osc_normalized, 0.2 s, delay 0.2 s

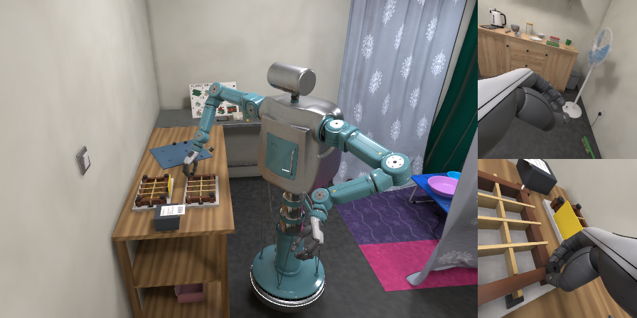R 336 -494 64, 0 0 -100, 100 4 0, 17, tips 13 30 124, 23 62 125, 6 62 125. L 505 423 222, 78 -25 -57, -31 -95 0, 13, tips 15 -33 124, 21 -61 125, 4 -61 125. Base. Camera 1190 925 1020, -58 -67 -47, -75 66 -1

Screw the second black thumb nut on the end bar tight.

[-0.001, -0.003, 0.000, 0.003, 0.003, -0.611, 0.96, 0.000, 0.000, 0.000, 0.000, 0.000, 0.000, 0.000, 0.000, 0.000, 0.000, 0.000, 0.000, 0.000, 0.000, 0.000, 0.73, 0.000, 0.000, 0.000, 0.000, 0.000, 0.000, 0.000, 0.000, 0.000, 0.000, 0.000, 0.000]
